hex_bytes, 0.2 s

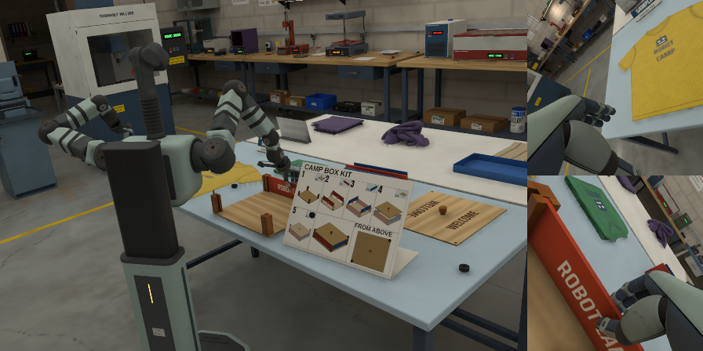R 42 740 1877, 3 100 3, 61 -4 79, 9, tips 13 28 104, 17 50 105, 3 48 104, -10 46 102. L -657 552 2050, 0 100 -1, -24 -1 -97, 81, tips 13 10 103, 18 -89 104, 3 -89 105, -11 -90 102. Base. Camera 1613, -3 34 94, 99 10 0

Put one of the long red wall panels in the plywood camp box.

800800800800800800A718007CA80D80084B80A80085280B8008477FF800800800800800800000800800800800800800800800800800800800800800800
